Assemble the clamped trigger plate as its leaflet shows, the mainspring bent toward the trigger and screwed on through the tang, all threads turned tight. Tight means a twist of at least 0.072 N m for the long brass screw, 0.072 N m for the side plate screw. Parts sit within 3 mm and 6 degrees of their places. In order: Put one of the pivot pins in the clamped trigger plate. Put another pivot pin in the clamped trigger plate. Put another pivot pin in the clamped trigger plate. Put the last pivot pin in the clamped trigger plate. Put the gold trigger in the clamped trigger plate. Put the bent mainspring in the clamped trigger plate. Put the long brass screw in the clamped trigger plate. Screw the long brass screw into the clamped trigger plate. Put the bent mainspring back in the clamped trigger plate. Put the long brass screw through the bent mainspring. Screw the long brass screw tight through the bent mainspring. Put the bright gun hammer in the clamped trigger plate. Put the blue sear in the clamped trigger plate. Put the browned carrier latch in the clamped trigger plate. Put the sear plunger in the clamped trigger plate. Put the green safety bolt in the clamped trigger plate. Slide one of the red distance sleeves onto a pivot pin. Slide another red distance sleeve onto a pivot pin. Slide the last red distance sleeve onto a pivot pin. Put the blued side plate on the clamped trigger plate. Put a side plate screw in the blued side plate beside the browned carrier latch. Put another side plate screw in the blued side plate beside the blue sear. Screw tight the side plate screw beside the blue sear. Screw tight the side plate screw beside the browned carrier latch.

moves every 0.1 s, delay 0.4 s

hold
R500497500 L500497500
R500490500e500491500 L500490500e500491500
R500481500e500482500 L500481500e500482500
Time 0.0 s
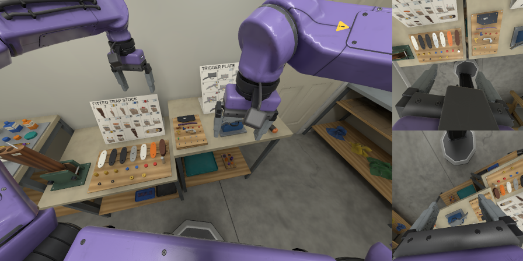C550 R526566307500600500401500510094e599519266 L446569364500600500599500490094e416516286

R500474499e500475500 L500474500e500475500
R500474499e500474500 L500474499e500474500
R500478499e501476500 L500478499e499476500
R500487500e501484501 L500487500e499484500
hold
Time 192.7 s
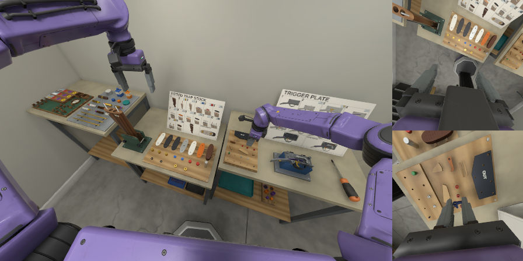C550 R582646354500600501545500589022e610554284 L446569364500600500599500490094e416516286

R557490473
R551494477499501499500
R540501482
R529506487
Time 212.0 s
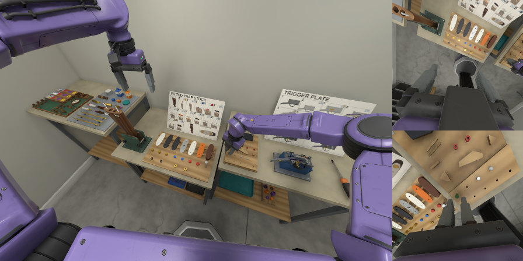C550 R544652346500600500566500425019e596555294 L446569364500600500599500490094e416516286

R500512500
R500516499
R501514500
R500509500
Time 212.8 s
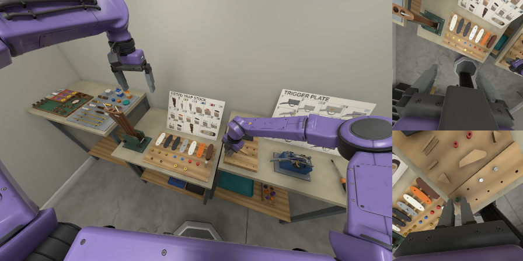C550 R545658346500600500566500425019e595558296 L446569364500600500599500490094e416516286

hold
hold
hold
hold
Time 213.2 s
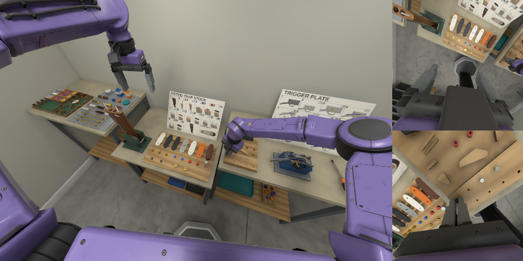C550 R545658346500600500566500425008e596558296 L446569364500600500599500490094e416516286

R500493499
R502486499
R509478497500501500500
R519474495499502500500
R534471490499503500500
R547471487499505500500e532479469
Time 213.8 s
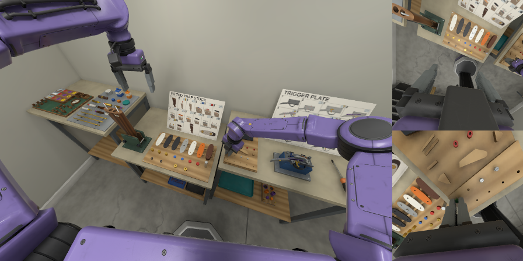C550 R545655345500600501566501425008e596557295 L446569364500600500599500490094e416516286

R557472483500506500500e537481462
R561474482500507499500e538486457
R564477481499507499500e538492454
R565480481499507499500e535497453
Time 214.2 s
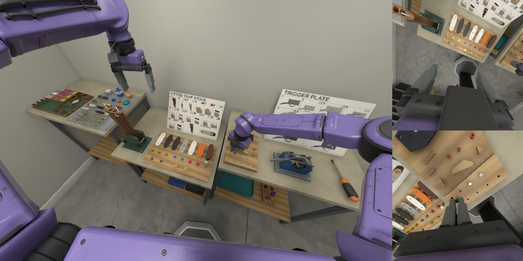C550 R557645342500600500563501422008e604551288 L446569364500600500599500490094e416516286

R566482481499507500500e532501452
R567484481500507499500
R566488481499507499500
R565491481499507499500
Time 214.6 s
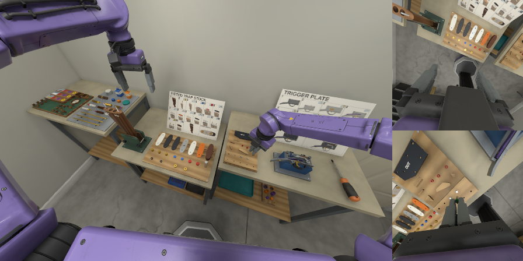C550 R579637336500600500556501417008e618547272 L446569364500600500599500490094e416516286

R559497483499506499500
R551503485500505499500
R539510489500504499500
R527514492
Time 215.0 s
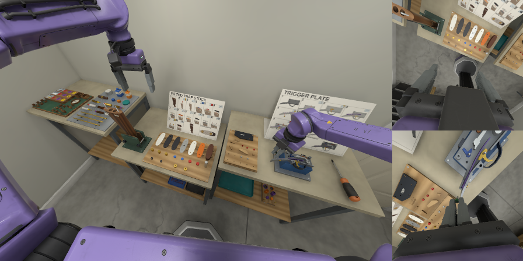C550 R602632329500600500549501413008e627550255 L446569364500600500599500490094e416516286

R515512496
hold
hold
hold
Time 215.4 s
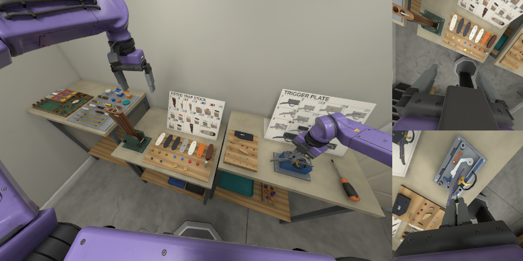C550 R614635325500600500545501411008e631556247 L446569364500600500599500490094e415516286

hold
R500501500
R500503501
R500505501
R500505500
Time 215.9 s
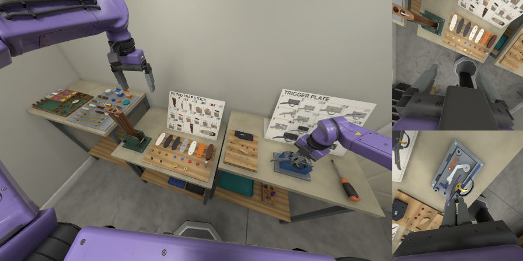C550 R615637325500600500545500411008e631556246 L446569364500600500599500490094e416516286

R500506500
R500506499
R500505500
hold
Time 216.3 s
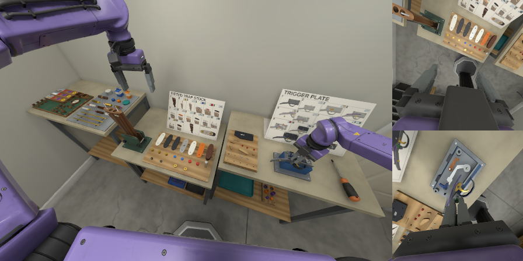C550 R615638325500600500545500411008e631556247 L446569364500600500599500490094e416516286

hold
hold
R500503500
R500505500
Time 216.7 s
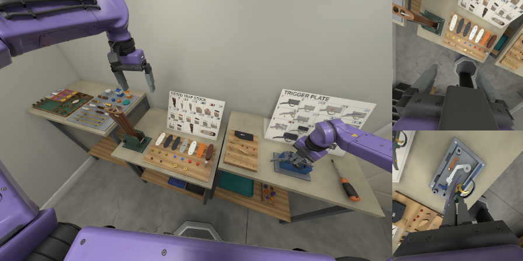C550 R615640325500600500545500411008e631557247 L446569364500600500599500490094e416516286

R500507500
R500507500
R500505500
R500503500500501500510
R500501500500501500506
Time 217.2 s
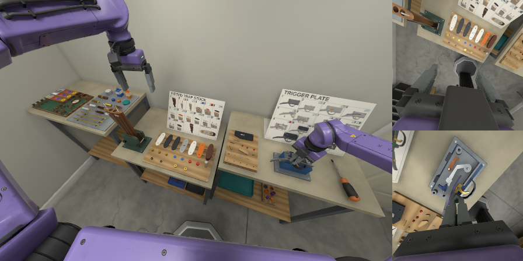C550 R615642325500600500545500411008e631557248 L446569364500600500599500490094e416516286

hold
hold
R500499500
R500494499
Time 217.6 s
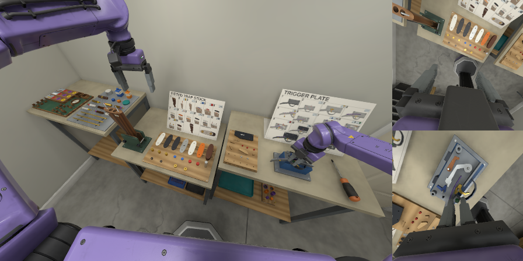C550 R616642325500600500544500410014e631557248 L446569364500600500599500490094e416516286

R498489500500499500500
R491485507500495500500
R482484515500490500500
R471488526500484500500
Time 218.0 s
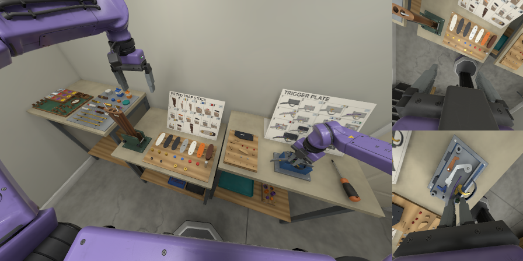C550 R616642325500600500544500410014e631557248 L446569364500600500599500490094e416516286

R461495534500479500504
R455504540500475500500
R451512541500474500500
R452520540500475501500
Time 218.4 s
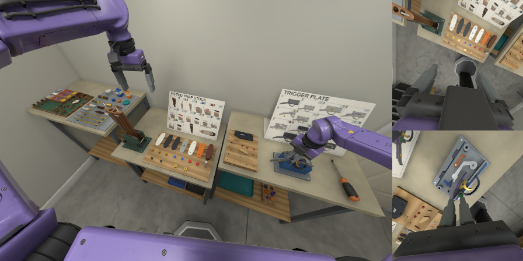C550 R609637331500600500556500417014e629553253 L446569364500600500599500490094e416516286

R456527536500477501500
R465532529500481501500
R474534522501485501500
R485532514501491500500
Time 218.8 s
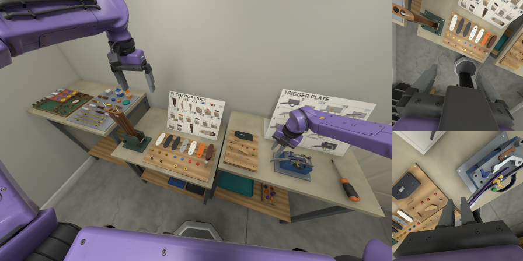C550 R595640343501600499576499435018e619550271 L446569364500600500599500490094e416516286

R492528507501495500500
R498518503
R500509501
hold
